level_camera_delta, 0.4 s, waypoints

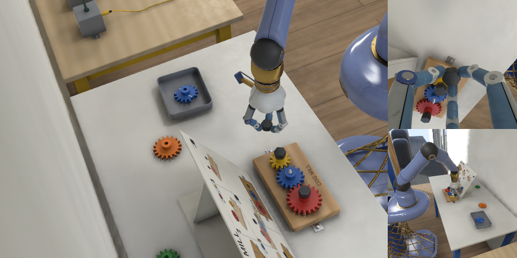R 52 1195 961, -2 100 0, 96 1 28, 23, tips 0 -21 145, 16 9 145, -16 10 145. Base. Camera 1300, -9 78 62, 99 11 0

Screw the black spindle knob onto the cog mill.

R539502404500427500485t500514494i483491490m517489490 B500500500
